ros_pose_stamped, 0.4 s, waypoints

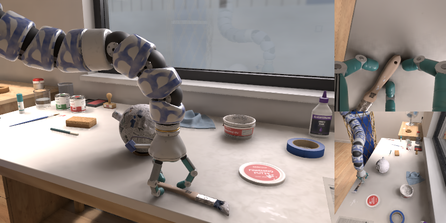R 623 -309 0, 0 0 -100, 77 64 0, 46, tips 0 -31 132, 27 15 132, -27 15 132. Camera 425 -923 387, 29 92 -28, 95 -31 0
pose: {position: {x: 0.6229, y: -0.3090, z: -0.0004}, orientation: {x: -0.425, y: -0.905, z: 0.001, w: 0.001}}
gripper: {position: 0.0456}
thumb: {thumb_x: 0.0000, thumb_y: -0.0310, thumb_z: 0.1321}
index: {index_x: 0.0267, index_y: 0.0154, index_z: 0.1324}
middle: {middle_x: -0.0265, middle_y: 0.0153, middle_z: 0.1323}

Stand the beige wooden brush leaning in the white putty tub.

pose: {position: {x: 0.6230, y: -0.3089, z: -0.0005}, orientation: {x: -0.425, y: -0.905, z: 0.001, w: 0.001}}
gripper: {position: 0.0356}
thumb: {thumb_x: 0.0000, thumb_y: -0.0261, thumb_z: 0.1324}
index: {index_x: 0.0222, index_y: 0.0121, index_z: 0.1326}
middle: {middle_x: -0.0219, middle_y: 0.0121, middle_z: 0.1326}
